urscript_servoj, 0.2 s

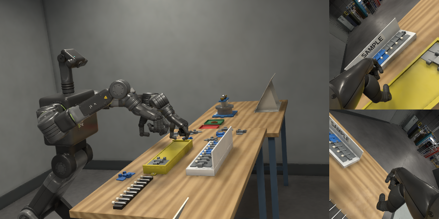R joints 94 55 -65 71 79 -78 4, 602 -400 231, 0 0 -100, 99 17 0, 21, tips 17 22 106, 17 73 107, 6 44 74, -10 40 66, -22 39 60. L joints 84 28 -79 93 55 -73 53, 565 52 87, -1 -1 -100, -97 25 1, 22, tips 17 -21 106, 17 -72 108, 6 -44 74, -10 -40 66, -21 -39 60. Torso joints 292. Base. Camera 1077 -1671 580, -31 93 -18, 95 30 -11
servoj([1.6346, 0.9536, -1.1349, 1.2314, 1.3737, -1.3557, 0.0716]) # right
rq_move(198) # right
set_thumb([0.017, 0.022, 0.106]) # right
set_index([0.017, 0.073, 0.107]) # right
set_middle([0.006, 0.044, 0.074]) # right
set_ring([-0.010, 0.040, 0.066]) # right
set_little([-0.022, 0.039, 0.060]) # right
servoj([1.4595, 0.4808, -1.3818, 1.6211, 0.9523, -1.2742, 0.9173]) # left
rq_move(198) # left
set_thumb([0.017, -0.021, 0.106]) # left
set_index([0.017, -0.072, 0.108]) # left
set_middle([0.006, -0.044, 0.074]) # left
set_ring([-0.010, -0.040, 0.066]) # left
set_little([-0.021, -0.039, 0.060]) # left
set_torso([0.292])
set_base([0.000, 0.000, 0.0000])

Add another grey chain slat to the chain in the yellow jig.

servoj([1.6358, 0.9535, -1.1344, 1.2297, 1.3740, -1.3570, 0.0701]) # right
rq_move(197) # right
set_thumb([0.017, 0.021, 0.106]) # right
set_ring([-0.010, 0.040, 0.067]) # right
set_little([-0.021, 0.040, 0.059]) # right
servoj([1.4552, 0.6170, -1.3586, 1.5586, 1.0748, -1.1591, 0.6601]) # left
rq_move(197) # left
